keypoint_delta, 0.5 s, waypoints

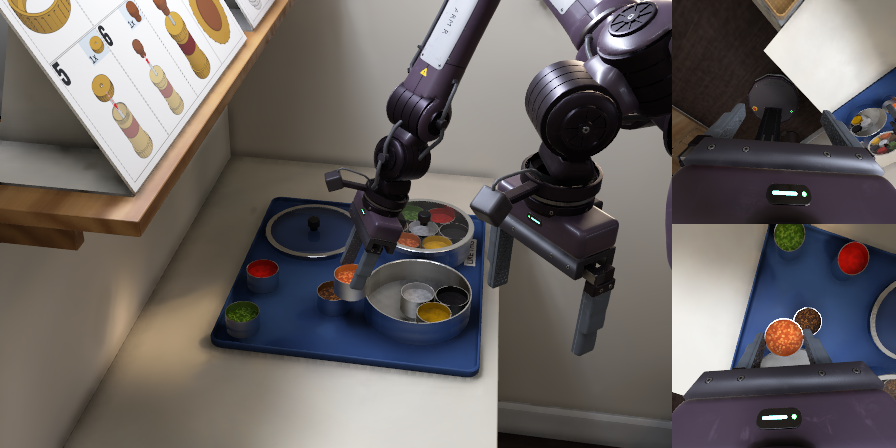R 34 796 1112, -33 94 -7, -22 -1 97, 55. L 201 511 657, 0 100 0, -52 0 86, 110. Base. Camera 908, 0 54 84, 100 -1 0

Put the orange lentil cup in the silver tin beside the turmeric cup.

R570508507534500490493501451 L500500500499500499499501499 B500500500
